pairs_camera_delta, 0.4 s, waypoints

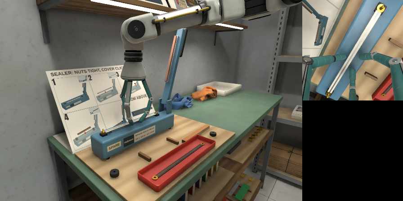R -60 68 647, -1 96 26, 71 19 -67, 33, tips 0 -24 200, 20 12 200, -20 11 199. Camera 342, 0 -96 -28

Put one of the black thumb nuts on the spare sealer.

position x=+9 y=-18 z=-4 rotation rx=-0.1 ry=+1.0 rz=+0.2 grip=+1 thumb thumb_x=+0 thumb_y=+0 thumb_z=+0 index index_x=+1 index_y=+0 index_z=+0 middle middle_x=+0 middle_y=+0 middle_z=+0
